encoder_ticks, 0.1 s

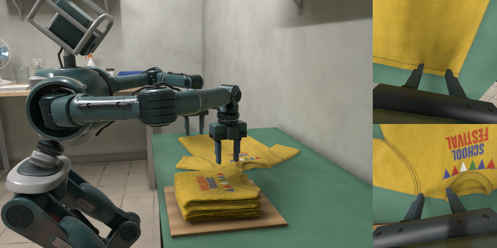R joints 97 33 -98 81 -83 87 -54, 535 -171 836, 0 0 -100, 98 21 0, 50. L joints 92 39 -90 100 92 -91 -18, 467 157 835, 0 0 -100, -98 -19 0, 50. Torso joints 252. Base. Camera 322 -1084 1200, 9 96 -26, 100 -9 -2
3152,2421,934,2973,1100,3037,1434,50,3097,2493,1025,3184,3093,1011,1840,50,252,0,0,2048

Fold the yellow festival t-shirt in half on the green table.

3148,2424,932,2978,1097,3032,1441,50,3097,2494,1016,3185,3092,1020,1840,50,253,0,0,2048
